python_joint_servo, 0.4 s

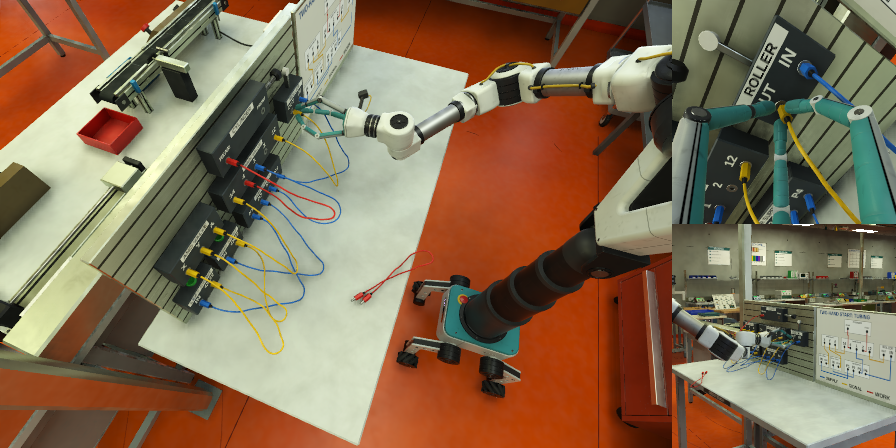R joints 46 37 -72 87 -33 -51 -81, 810 -177 216, 99 -5 -14, -14 1 -99, 15, tips 0 -18 200, 12 1 197, -11 1 197. Torso joints 475. Base. Camera 491 507 899, 14 -47 -87, -95 -31 2
arm.servo_j([0.805, 0.640, -1.261, 1.517, -0.585, -0.886, -1.416])
arm.gripper.move(0.015)
arm.move_thumb(0.000, -0.018, 0.200)
arm.move_index(0.012, 0.001, 0.197)
arm.move_middle(-0.011, 0.001, 0.197)
torso.move(0.475)
base.move(0.000, 0.000, 0.000)

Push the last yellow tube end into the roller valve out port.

arm.servo_j([0.802, 0.639, -1.262, 1.511, -0.595, -0.882, -1.408])
arm.gripper.move(0.017)
arm.move_thumb(0.000, -0.013, 0.200)
arm.move_index(0.015, 0.009, 0.200)
arm.move_middle(-0.013, 0.008, 0.200)
